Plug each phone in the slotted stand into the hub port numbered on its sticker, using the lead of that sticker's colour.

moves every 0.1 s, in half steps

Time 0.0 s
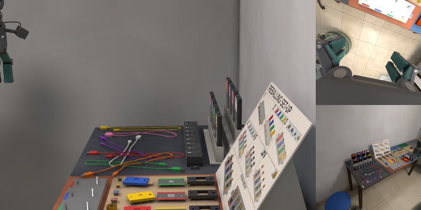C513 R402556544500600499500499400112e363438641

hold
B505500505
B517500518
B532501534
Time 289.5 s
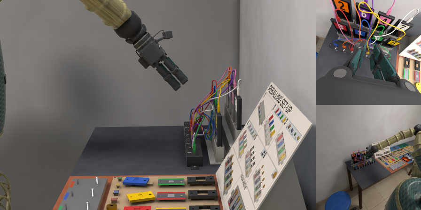C513 R509575645566575498497499400021e414472558

R416534529500500480500
R430530525501500485500
R449522519500500492500
R468514511499500494500
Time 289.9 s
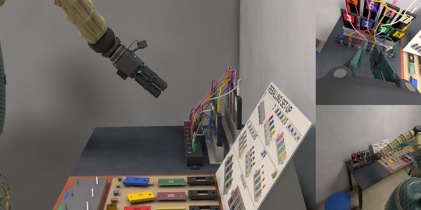C513 R495581649574567498497500400021e415476557

R483508506
R491504504
hold
hold
hold
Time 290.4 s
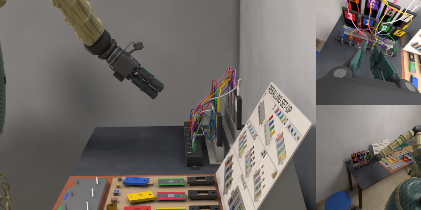C513 R493582650574567497497499400021e416476557

R500500500500500500540
R500500500500500500540
R500500500500500500540
R500500500500500500540
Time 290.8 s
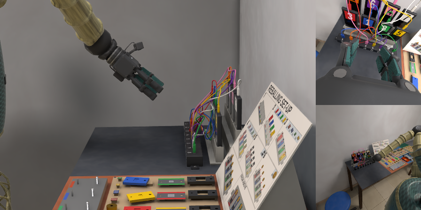C513 R493582650574567497497500400072e416476557

R500500500500500500540
R500500502500500500537
hold
hold
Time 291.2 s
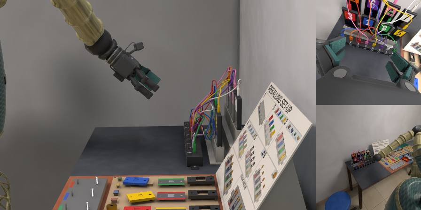C513 R493582650574567497497500400112e416476557

R498498500
hold
hold
hold
R487502497500500500460
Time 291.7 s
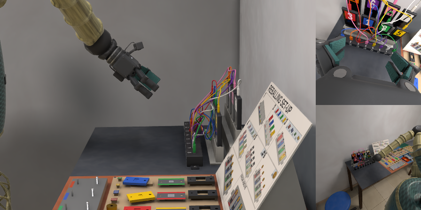C513 R493582650574567498497500400112e416476557

R473506489500500502460
R464518464500500508460
R465530440499500516460
R478540421500500520460
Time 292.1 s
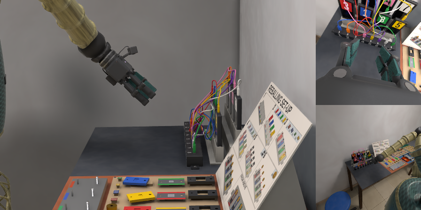C513 R487586642570571497497499400059e410480549

R492546412501500522470
R508548411501500522500
R519546412501500522500
R530544416499500523500
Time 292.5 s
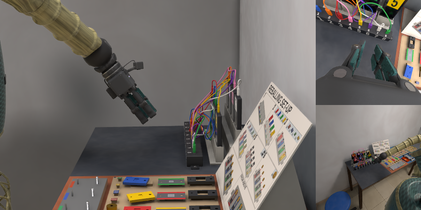C513 R487596623558582499498500400029e399487536

R543542422498502521500
R560538435499502516500
R573536450498500513500e538508517
R575530468499500506500
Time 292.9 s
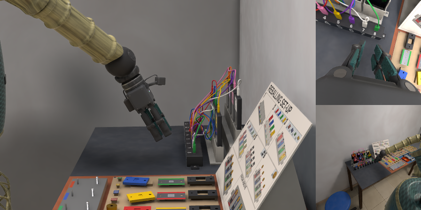C513 R500605608546589499498500400029e402487538

R569522486
R550514496
R531508502
R517502503500500500500
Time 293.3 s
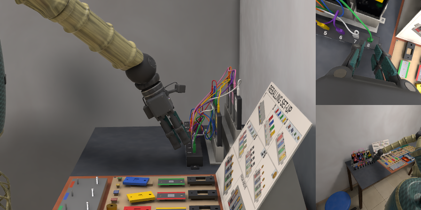C513 R511609605545589499497500400029e410489542

R506500501
hold
hold
hold
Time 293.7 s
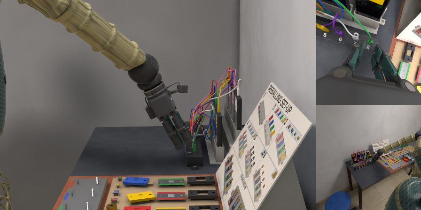C513 R512609605545589499497500400029e410489543

R504508501
R510516500
R510520500
R508514500
